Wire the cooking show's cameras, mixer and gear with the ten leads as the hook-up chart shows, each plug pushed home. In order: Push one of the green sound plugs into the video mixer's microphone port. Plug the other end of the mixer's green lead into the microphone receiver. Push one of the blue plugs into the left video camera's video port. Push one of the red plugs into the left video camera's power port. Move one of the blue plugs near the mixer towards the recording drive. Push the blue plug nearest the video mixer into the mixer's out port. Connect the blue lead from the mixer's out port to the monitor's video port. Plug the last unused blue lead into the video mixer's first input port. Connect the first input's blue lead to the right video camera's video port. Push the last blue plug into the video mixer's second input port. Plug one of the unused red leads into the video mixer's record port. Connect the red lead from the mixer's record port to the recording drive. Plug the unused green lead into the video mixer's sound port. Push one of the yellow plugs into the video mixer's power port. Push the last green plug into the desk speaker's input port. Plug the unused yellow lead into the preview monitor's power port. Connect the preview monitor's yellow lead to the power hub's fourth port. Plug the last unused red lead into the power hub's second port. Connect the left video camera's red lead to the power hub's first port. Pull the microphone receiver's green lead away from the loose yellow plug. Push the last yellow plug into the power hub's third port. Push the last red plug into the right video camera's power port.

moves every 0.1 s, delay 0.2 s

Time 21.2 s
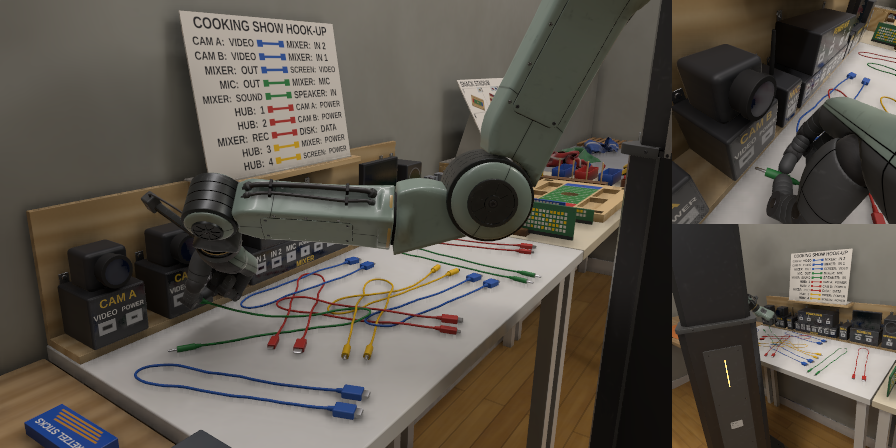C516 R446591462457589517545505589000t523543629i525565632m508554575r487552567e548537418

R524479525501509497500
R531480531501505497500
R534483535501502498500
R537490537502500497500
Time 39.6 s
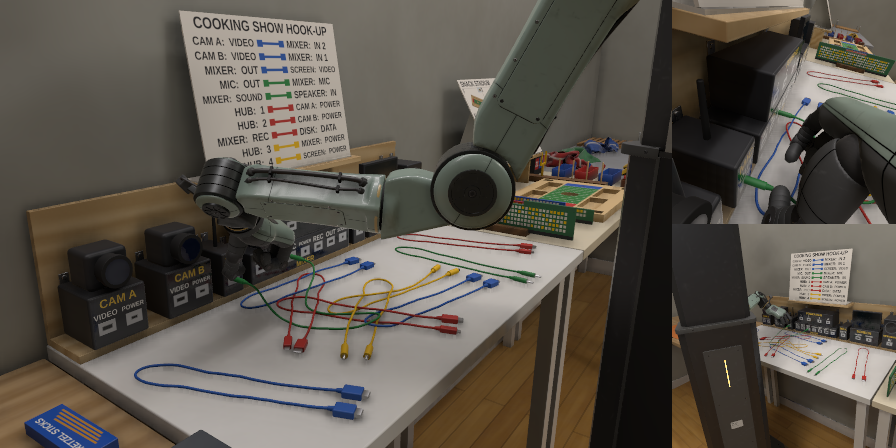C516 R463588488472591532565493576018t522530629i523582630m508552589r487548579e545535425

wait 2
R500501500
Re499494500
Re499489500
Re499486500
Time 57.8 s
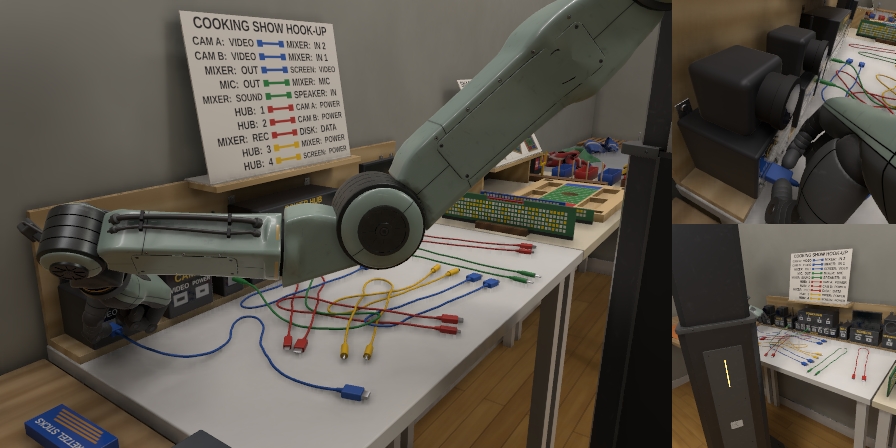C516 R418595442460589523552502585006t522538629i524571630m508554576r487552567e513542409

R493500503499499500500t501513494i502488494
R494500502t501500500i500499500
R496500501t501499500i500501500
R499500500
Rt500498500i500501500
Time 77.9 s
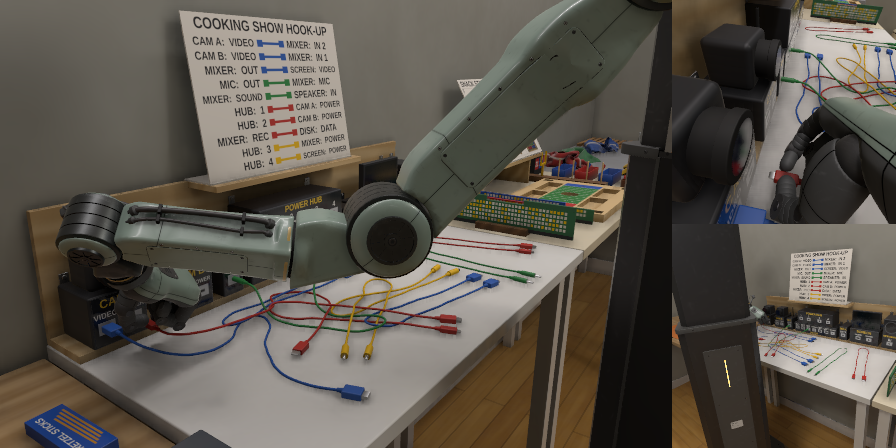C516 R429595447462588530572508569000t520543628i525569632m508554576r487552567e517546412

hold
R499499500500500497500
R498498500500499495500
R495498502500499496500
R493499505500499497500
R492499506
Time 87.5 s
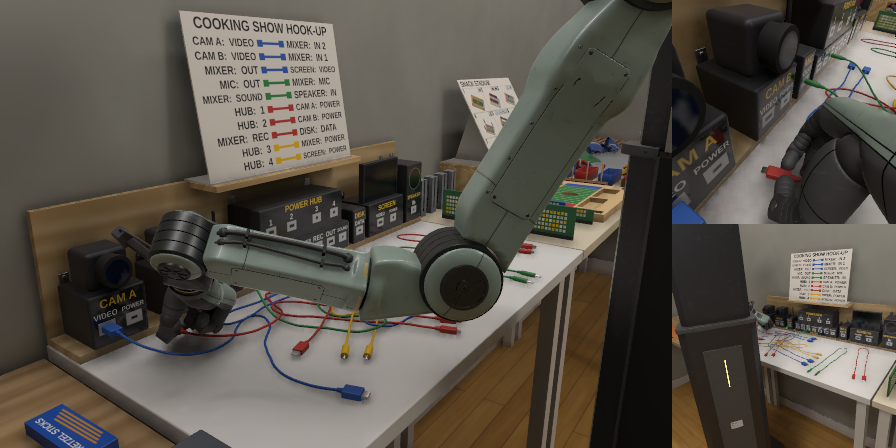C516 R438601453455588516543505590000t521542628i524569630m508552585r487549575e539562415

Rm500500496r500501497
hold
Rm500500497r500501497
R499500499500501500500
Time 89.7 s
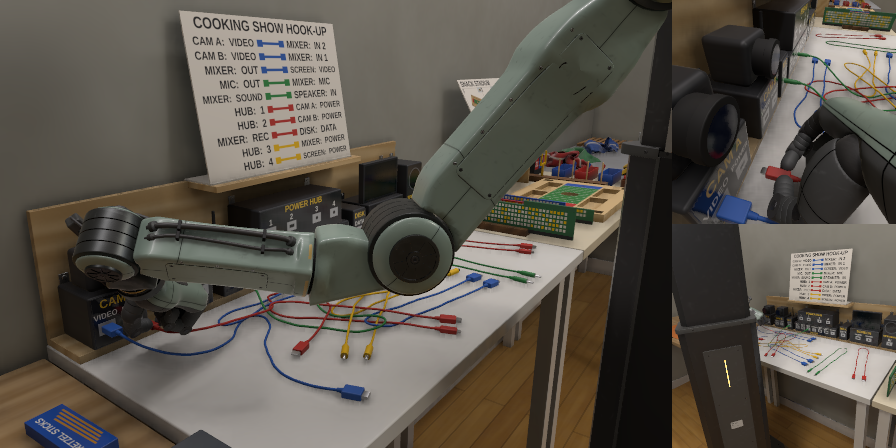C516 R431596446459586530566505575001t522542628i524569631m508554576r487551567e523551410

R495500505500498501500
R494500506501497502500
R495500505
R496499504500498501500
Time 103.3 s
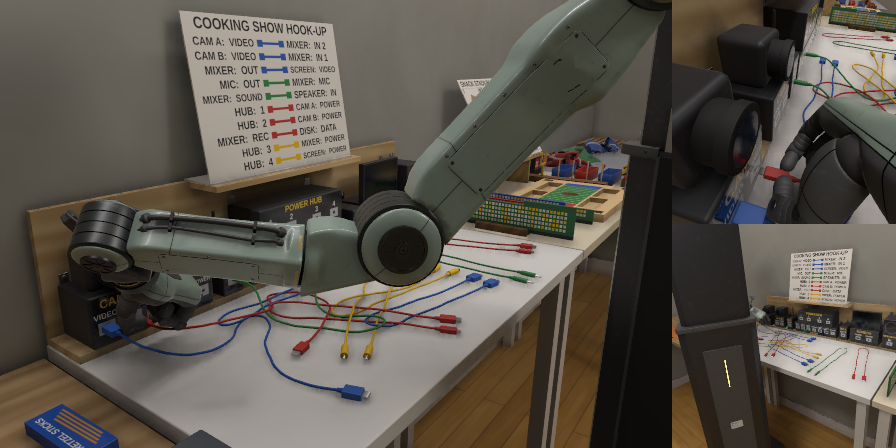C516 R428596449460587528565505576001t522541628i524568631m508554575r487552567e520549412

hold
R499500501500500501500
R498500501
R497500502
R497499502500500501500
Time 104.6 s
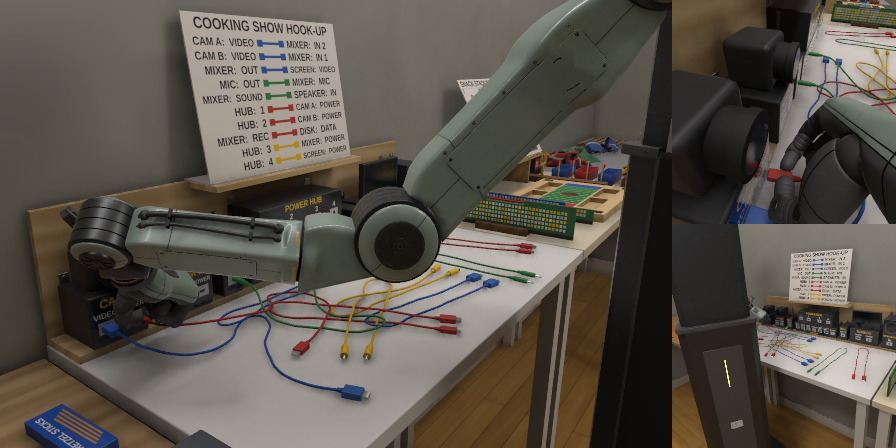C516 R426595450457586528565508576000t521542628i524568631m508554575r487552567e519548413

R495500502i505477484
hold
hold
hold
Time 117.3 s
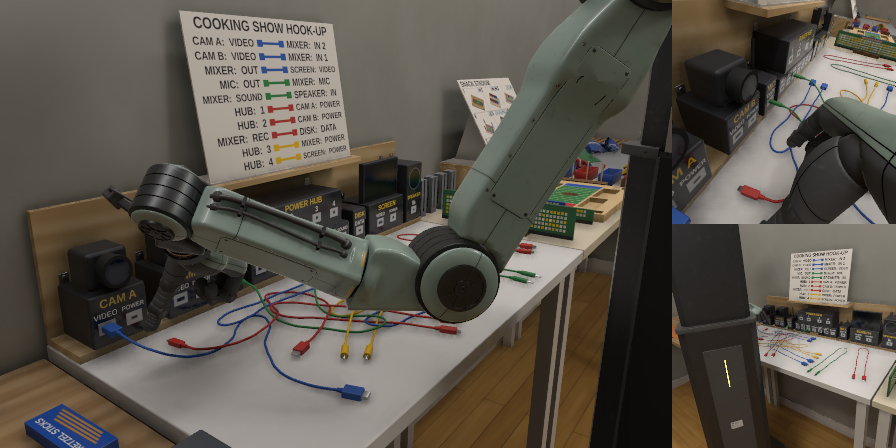C516 R446585444463590523553500585080t520487647i520620650m508552589r487548580e536560411

R499502501t500511501i500491500
R499502501t500511500i500491500
R498502501t500511500i500490500
R498502501t500511500i500490500
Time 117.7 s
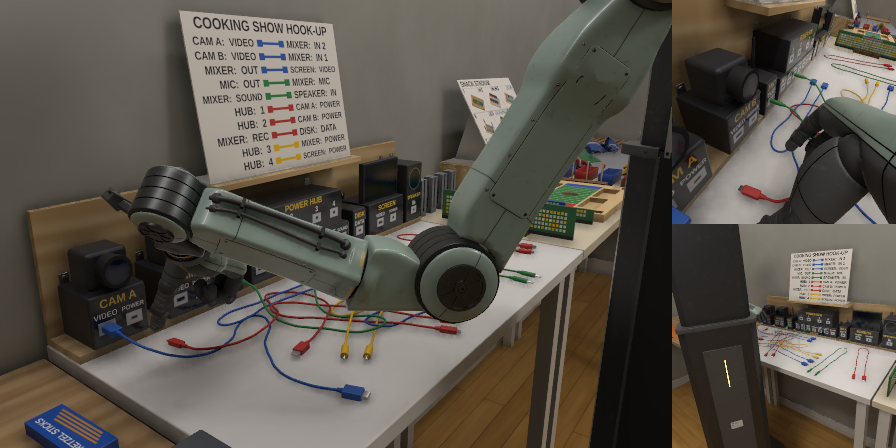C516 R446585444463590523553500585062t520501649i520611650m508552589r487548580e536560411

R499502501t500511500i500490500
R499502501t500510500i500490500
R499503501500501500500t500509500i500489500
R499502501t500509500i500489500
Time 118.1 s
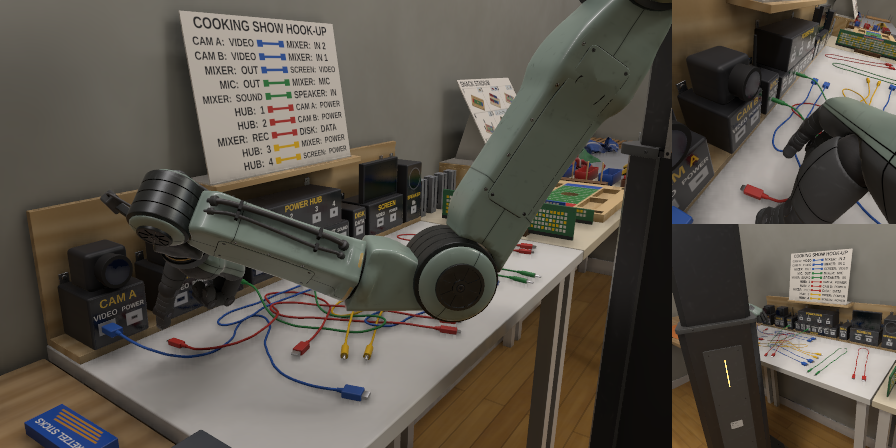C516 R445586444463590523553500585042t520514649i520599650m508552589r487548580e536560411

R498502501t499509500i500489500
R498502501t500510500i501489500
R499502501t499510500i500494500
R499502501t500509500i500494500
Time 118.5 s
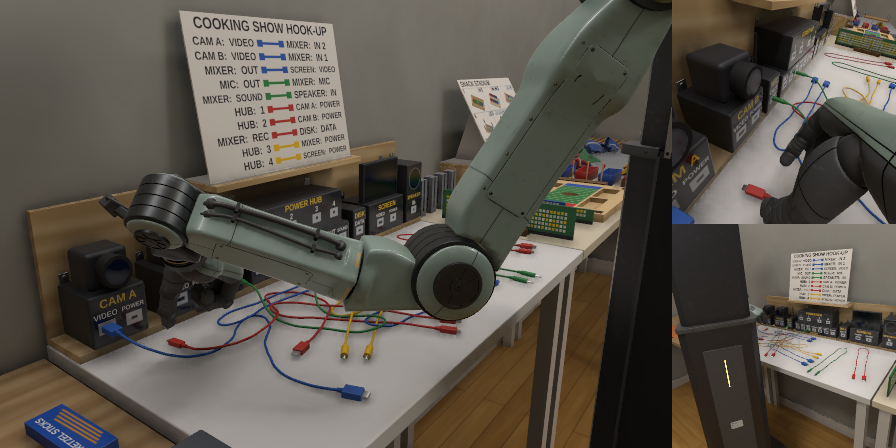C516 R445588445463590524554500584024t519525649i520585650m508552589r487548580e535559411

R499503501t500504500i500496500
R498502501t501502499i501495499
R498502502t501511497i502487497m500500497r500500498
R499502502t500501500i500499500m499500500r500500501
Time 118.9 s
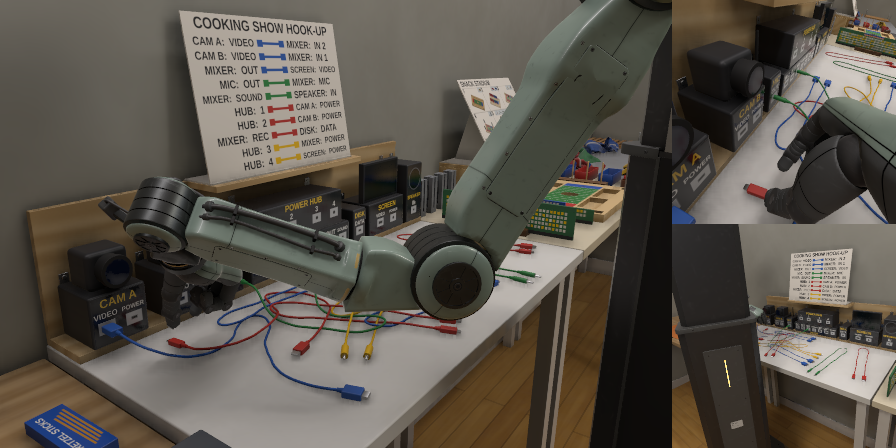C516 R444589445463590524554500584012t519534649i520578650m508552589r487548580e535559411

R499503501i499503501r500500501
R499503501500501500500m500500502r500500501
R499502501
R499502501i500501500
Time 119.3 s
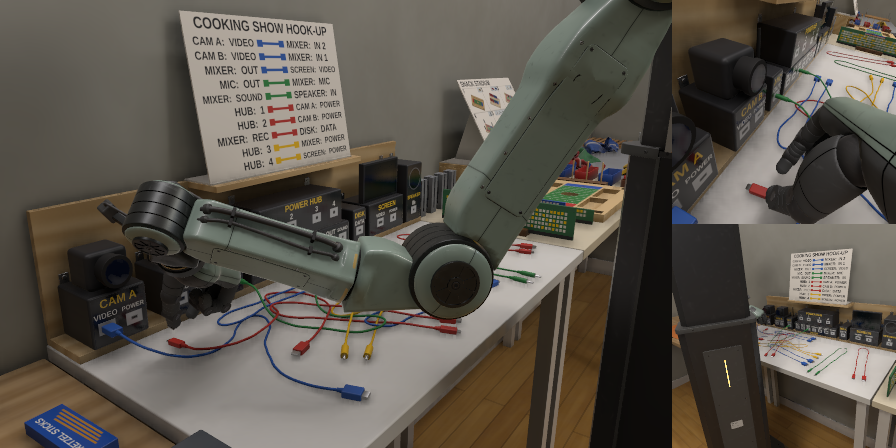C516 R443590446463590524554500584008t520537649i521575650m508552589r487548580e535559412

R499503501
R499504501
R498505501
R498505501
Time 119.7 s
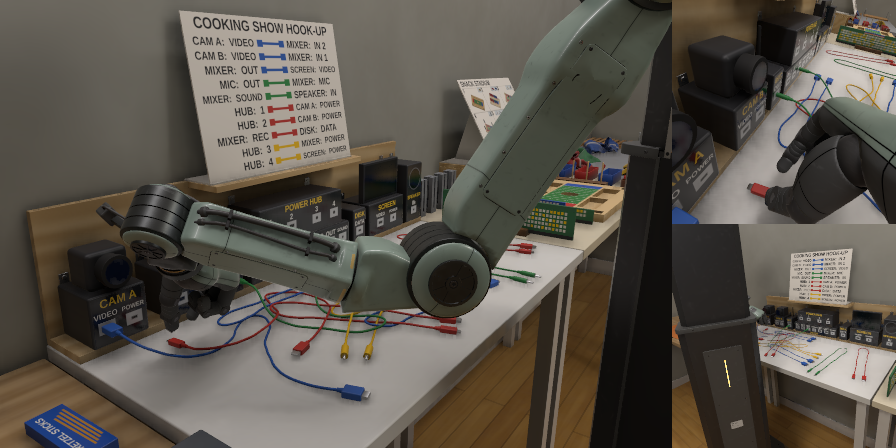C516 R443591447464590524555500584010t519536649i521576650m508552590r487548580e534559412

R499505501
R500506501
R499506501
R499505501
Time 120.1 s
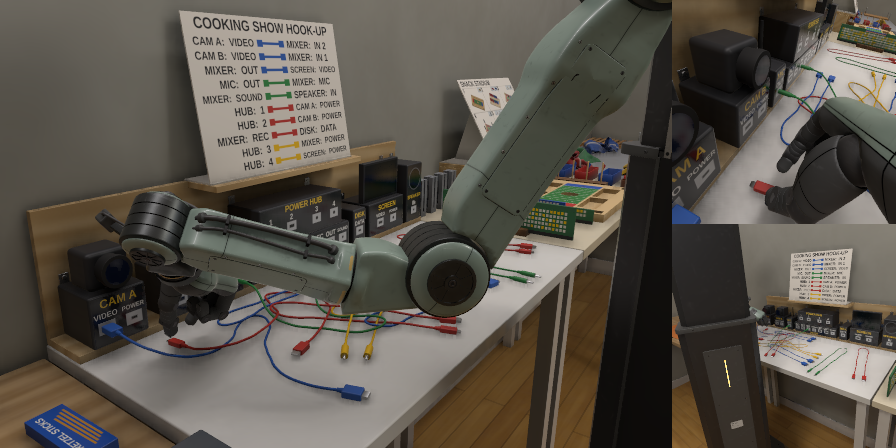C516 R442594447463590524555500584010t519536649i521576650m508552590r487548580e534559412

R499505501
R499504500
R499502500
hold
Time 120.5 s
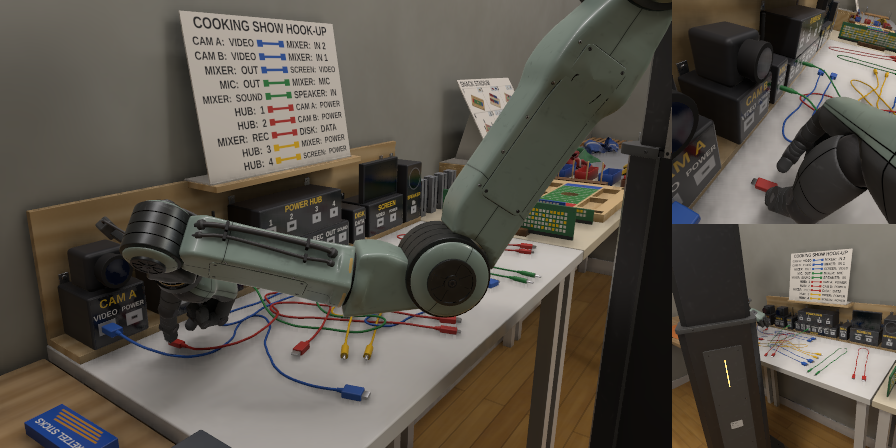C516 R442596448464590524555500584010t519536649i521576650m508552590r487548580e534559412

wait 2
R500503501
R498506502501500500500
R498508502
R498509501501500500500
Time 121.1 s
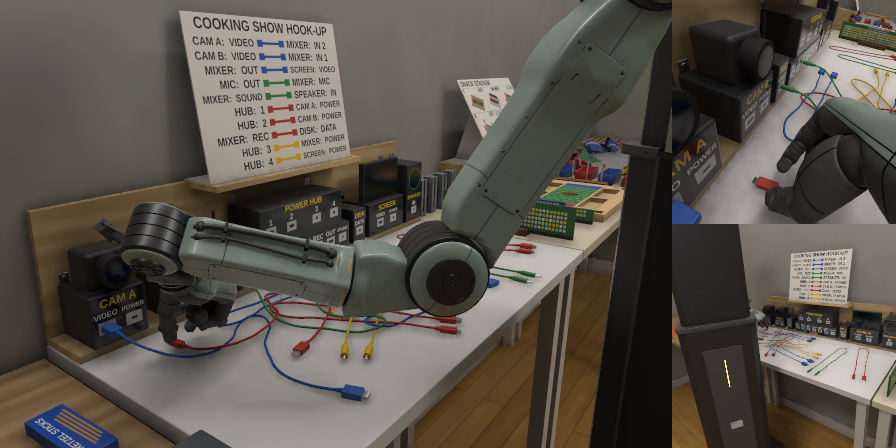C516 R441597448463590524555500584010t519536649i521576650m508552590r487548580e534559412

R499507500
R500504500
hold
hold
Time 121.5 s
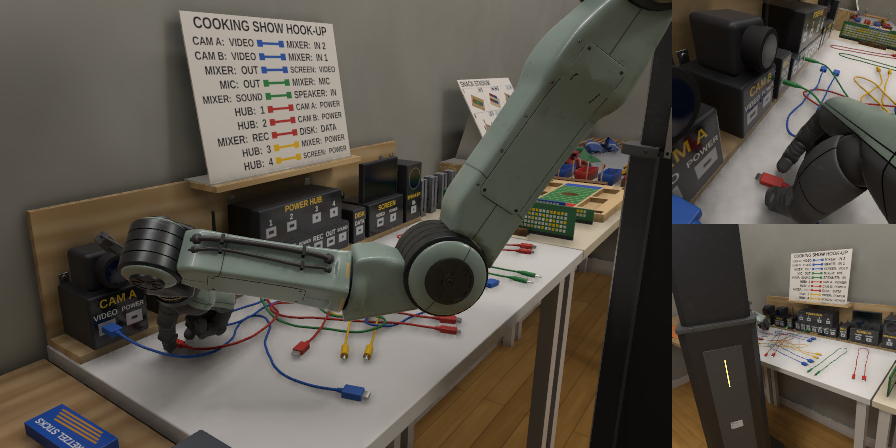C516 R441600448464590525555498584010t519536649i521576650m508552590r487548580e533558412

Rt499504500i500496500
Rt500505500i501495500
Rt500506500i501495500
Rt500506500i501495500
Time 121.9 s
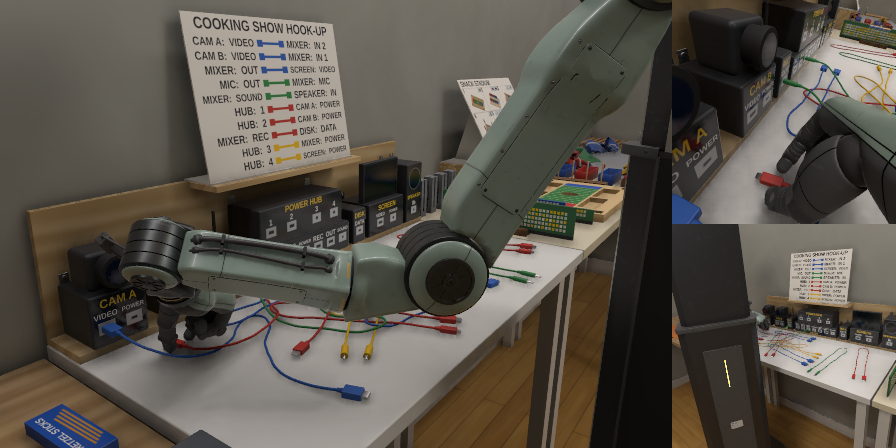C516 R441600448463590525555499584008t520537649i521575650m508552590r487548580e534559412

R500501500t499505500i500495500
Rt499505500i500495500
Rt500509497i501492497m500500499r500500499
Rt500514495i502487495m500500497r500500497
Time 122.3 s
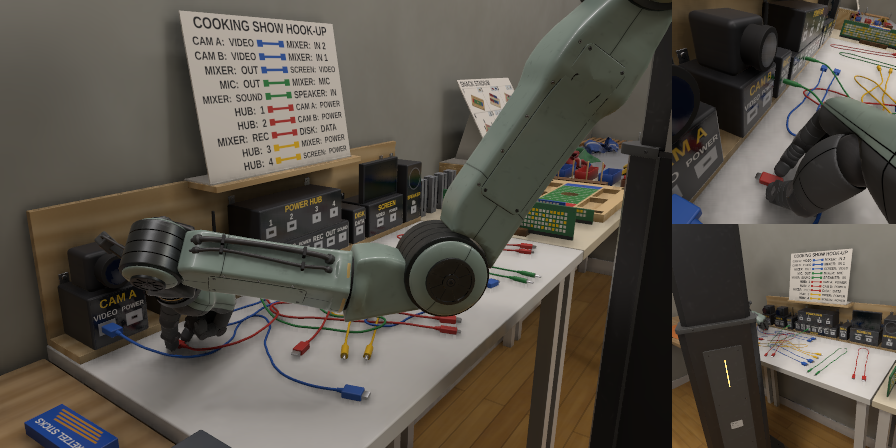C516 R441600448463590525555499584000t521542649i521570651m508552590r487548580e534559412

Rt499508497i501493497m500500496r500500497
Rt499509498i501492498
hold
hold
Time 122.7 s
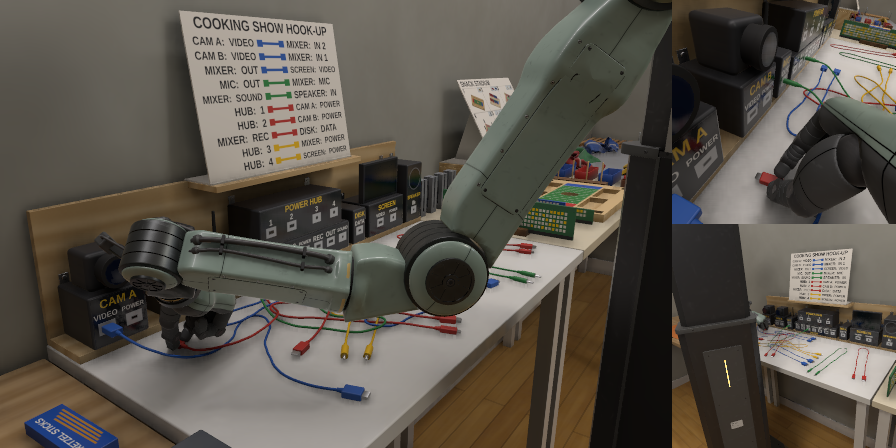C516 R441601448463590525555499584000t520543649i522568650m508552586r487548577e534559412

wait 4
R500499500
R500497500
R502494500
R506494499
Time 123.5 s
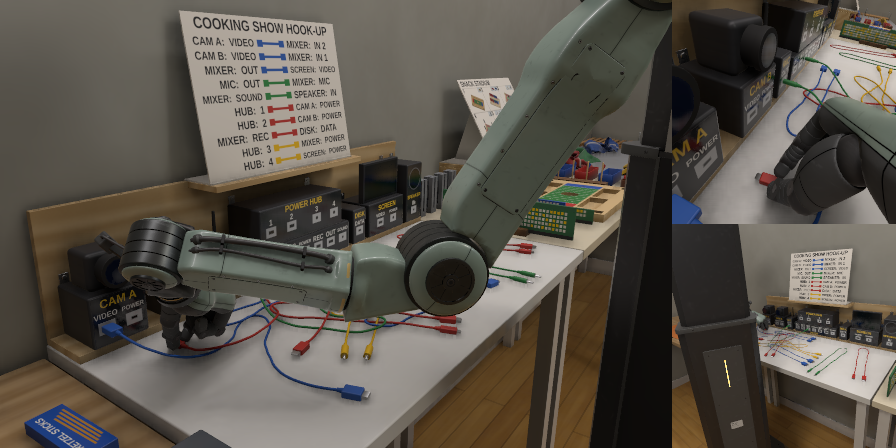C516 R441600448463590525555499584000t520544649i522568650m508552586r487548577e533558412

R512495496t501505498i501495498r500501499
R517498494t500499500i500502501m500500504r500500503
R515499495t500502501i500499501
R508500498
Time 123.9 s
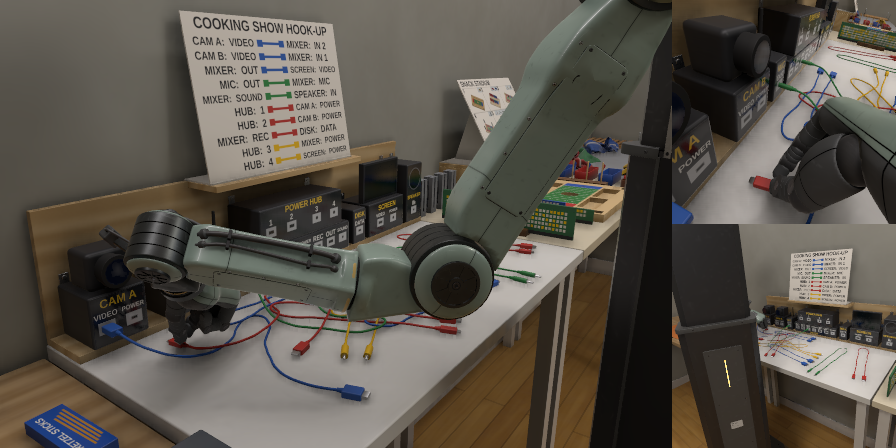C516 R444598447464590525555499584000t520548648i522563649m508552586r487549577e536560412

Rt501506498i501494498
R499501500500500499500t502523490i504476490m500500497r500500497
Rt503525490i505475490m500499496
Rt501516494i502484494r500500496
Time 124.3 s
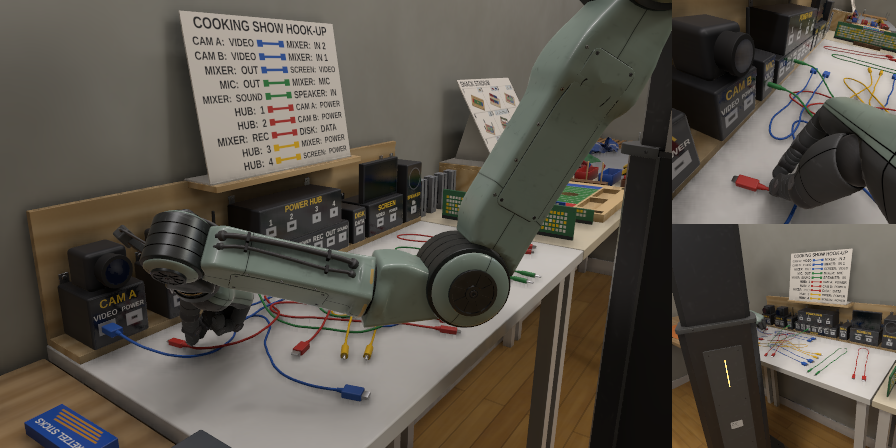C516 R448598446463590525555499584000t519548649i522564650m508552590r487548580e540562412

R501498500t501507498i501493498m500500496r500500496
R501492499t501502499i501498500m500500496
R503485497i501498499m500500496r500500497
R505476495i501498499m500500497r500501497
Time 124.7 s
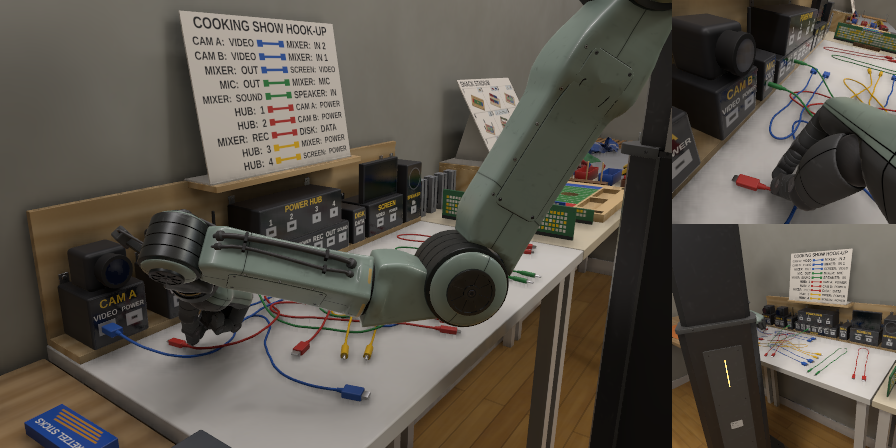C516 R448598446464590525555498584000t518549648i522562650m508551585r487548575e539562412

R505471495t500503499m500501499r500501499
R504476496t501503499i500503501m500501503r500500503
R502485498t500503499m500501505r500500505
R501493499m500500505r500500505
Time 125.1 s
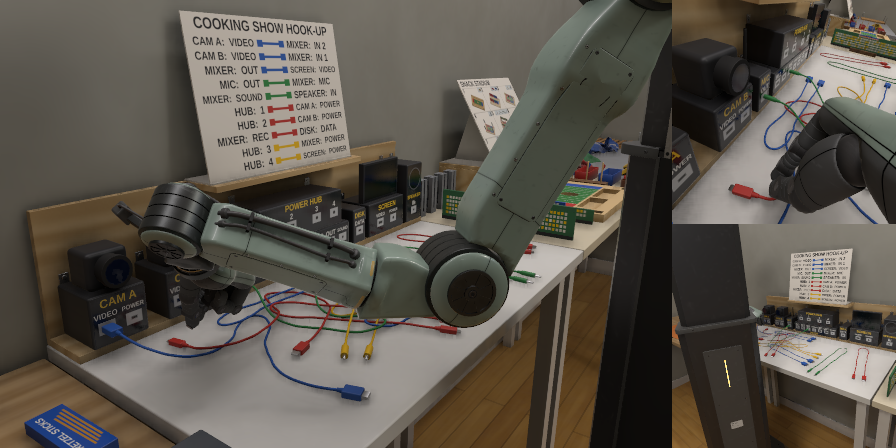C516 R449588444464590525555499584000t519546649i524560650m508552581r487549571e539562411

Rt500505498i500498499m500500502r500500501
Rt502515495i502487495m500500499r500500499
Rt503527488i504475488m500500496r500500497
Rt502512496i501493497r500500497
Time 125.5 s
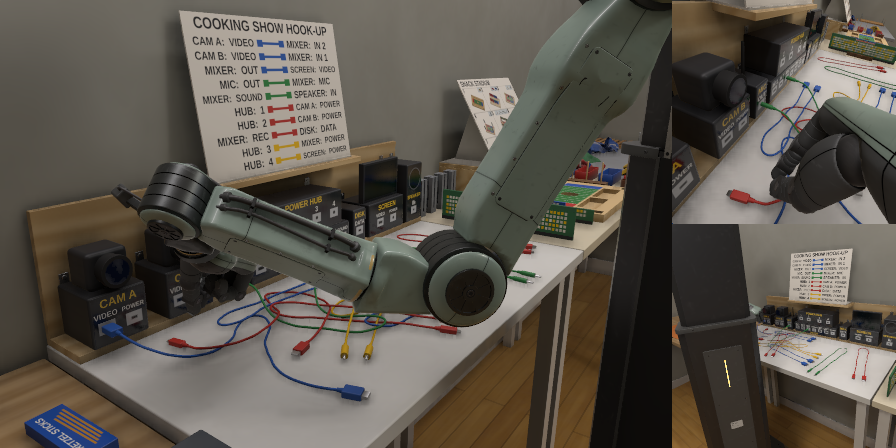C516 R450584444464590525555498584000t519547648i523563651m508552586r487549577e539561410

Rt501506498i500500499m500500496r500500497
Rt502505498i501498499r500500497
Rt501495501i499509503m500500499r500500499
Rt500476504i498526504m500500503r500500501
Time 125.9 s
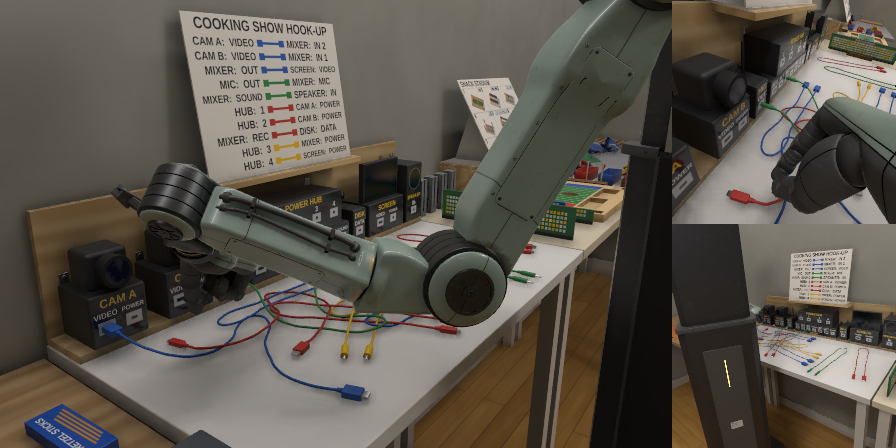C516 R450584444464590525555498584000t517549647i524562650m508553582r487549573e539561410

Rt498454504i497550501m500500506r500500505
Rt501446499i498550496m500500507r500499507
Rt502460496m500500506r500499506
Rt503477495i500517495
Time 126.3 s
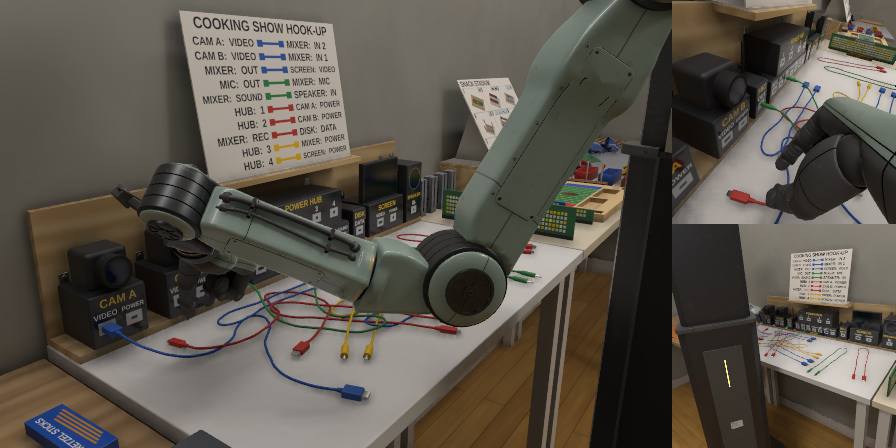C516 R450584444464590525555498584025t517527652i522590654m508552584r487549574e539561410

hold
Rt500497499i499508497
hold
Rt500503501i499499500
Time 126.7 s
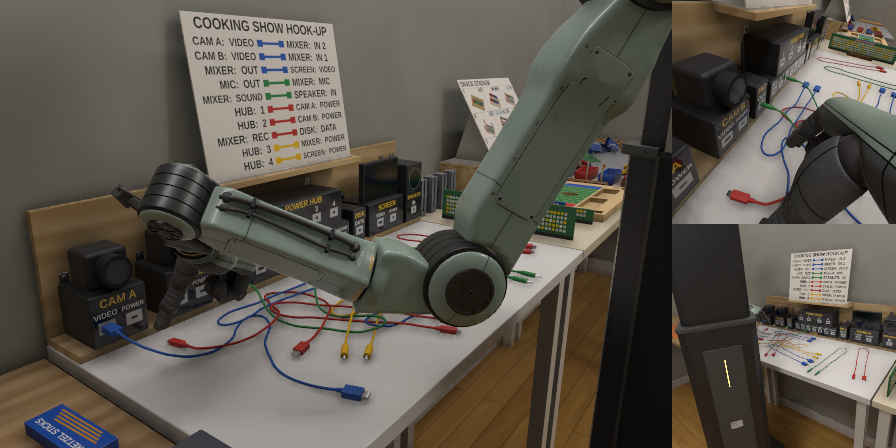C516 R450584444464590525555498584081t519486647i521620650m508552590r487548579e539561410

R500501500t500506501i500495500
R499501501t500509501i500493500
R498502501t500511501i500493499
R498503501499499501500t500511500
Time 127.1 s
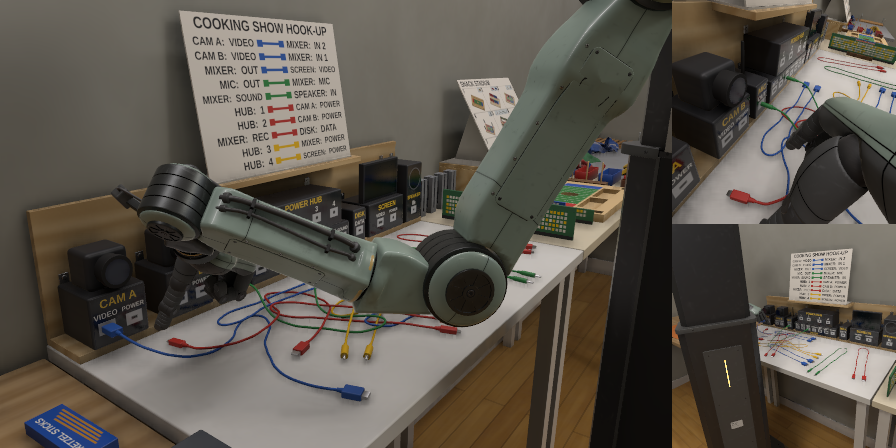C516 R450584444464590525555498584074t520490648i520614651m508552590r487548579e539561410

R498503500t500511500i500495499
R499503500t500511500i500493500
R498504501500499501500t500509498i499491496
R498504501t500510492i500490490
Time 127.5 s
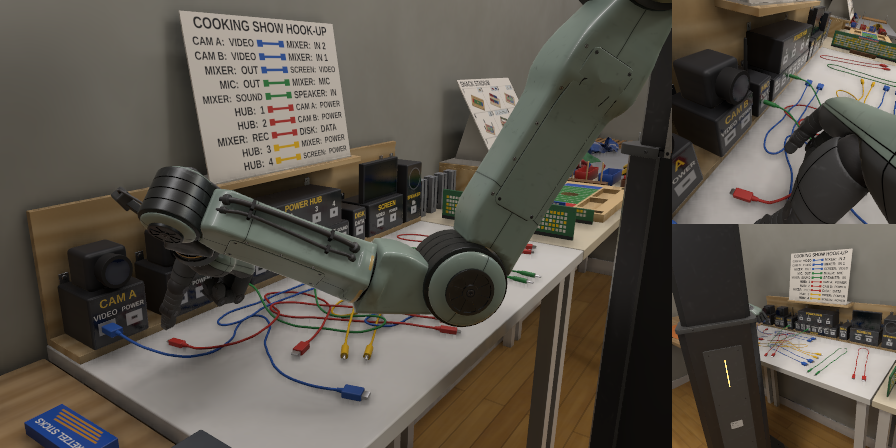C516 R449585444463590524554499584057t520504649i520607650m508552590r487548579e539561411

R498503501499500501500t501511484i501490485
R498503501499500501500t502510483i502491485
R498504501500499501500t502508488i502491490
R498504500500499501500t501508495i502491496
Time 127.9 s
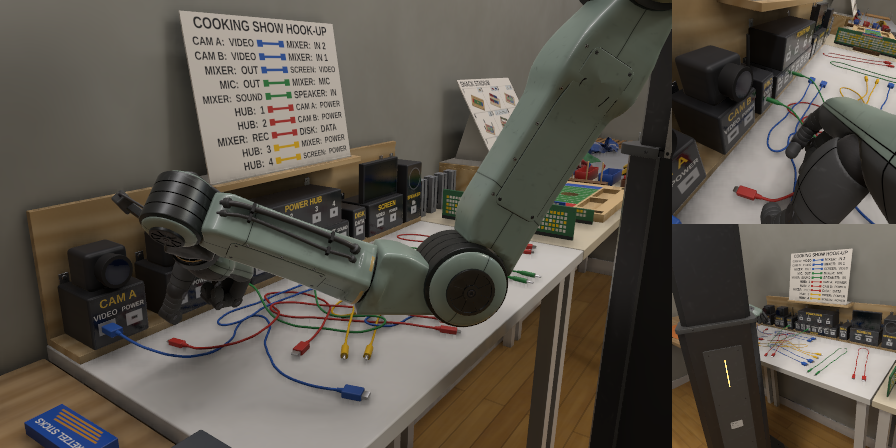C516 R448587444462589523553501585035t520519637i521593637m508552590r487548579e539561411

R498503500499499501500t500509498i501490499
R498503501t500508499i500495500
R498503501i501495500
R498503501500499501500t500501500
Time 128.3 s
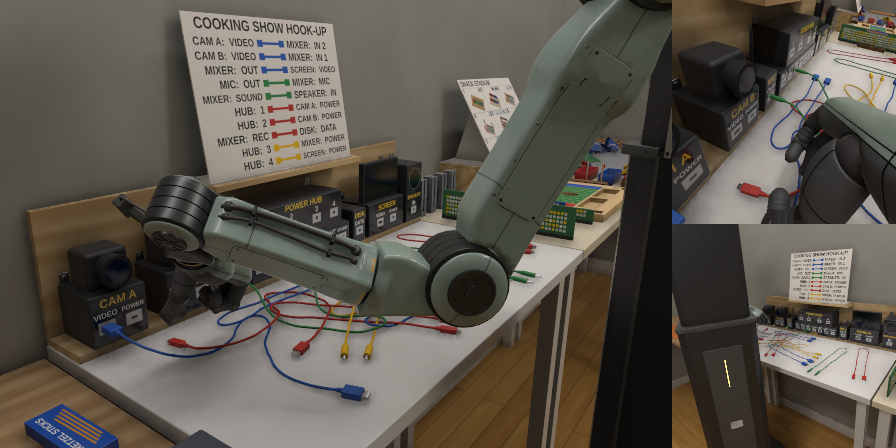C516 R447588445460589522552502585019t522529629i523581631m508552590r487548579e540562411

R498503501t501500500
R498504501499500501500t500502500
R498503501499500501500t500501500i500499500
R498503501499499501500t500504499i500495498m500500498r500501499
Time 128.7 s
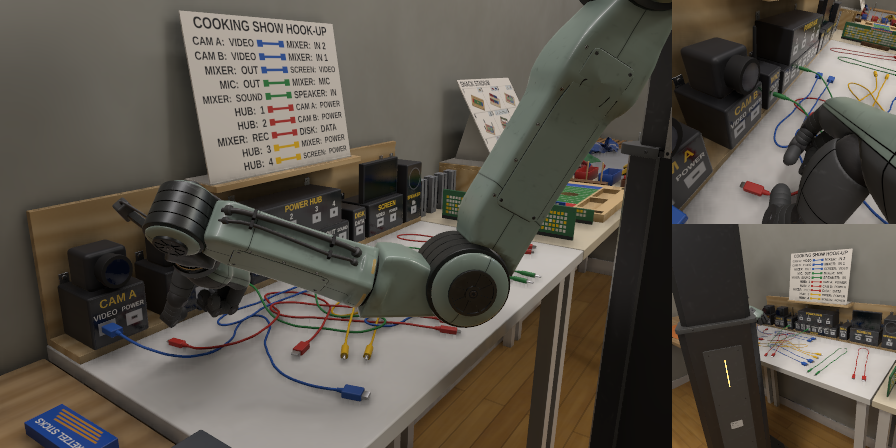C516 R446590445459589522551503586014t522532629i524578631m508552590r487548579e540562412

R498504501t500501500i500499500m499500500r500501500
R498504501i500501500
R498504501500500501500t500500501m500500501r500500501
R498505502t500501500
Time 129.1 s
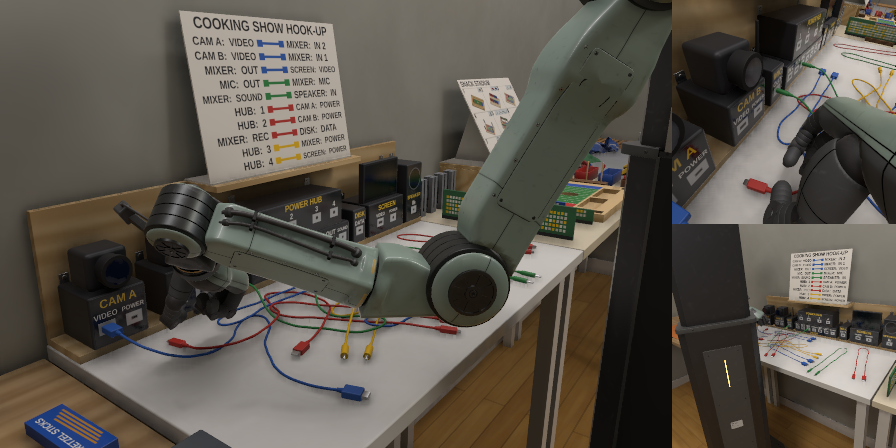C516 R445592445458588520551505586010t522535628i524575630m508552589r487549579e540562412

R497507502
R496507503500499500500
R496508503
R497508503
